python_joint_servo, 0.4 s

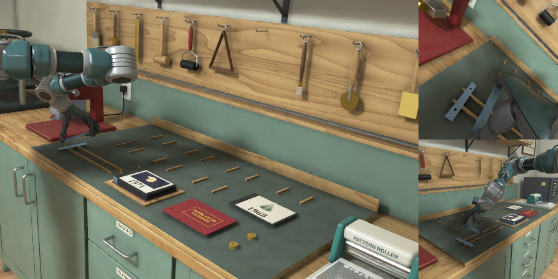R joints 88 51 -116 129 34 -83 114, 454 -159 83, 2 0 -100, 92 -40 2, 96, tips 16 -9 124, 24 127 113, 3 112 126, -15 127 113, -28 77 109. Torso joints 711. Base. Camera -919 -1043 612, 92 25 -31, 29 -96 6
arm.servo_j([1.531, 0.898, -2.026, 2.258, 0.585, -1.451, 1.995])
arm.gripper.move(0.096)
arm.move_thumb(0.016, -0.009, 0.124)
arm.move_index(0.024, 0.127, 0.113)
arm.move_middle(0.003, 0.112, 0.126)
arm.move_ring(-0.015, 0.127, 0.113)
arm.move_little(-0.028, 0.077, 0.109)
torso.move(0.711)
base.move(0.000, 0.000, 0.000)

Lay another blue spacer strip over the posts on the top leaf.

arm.servo_j([1.556, 0.988, -2.027, 2.313, 0.585, -1.434, 1.956])
arm.move_thumb(0.015, -0.001, 0.126)
arm.move_middle(0.003, 0.105, 0.127)
arm.move_ring(-0.015, 0.127, 0.112)
arm.move_little(-0.028, 0.076, 0.109)
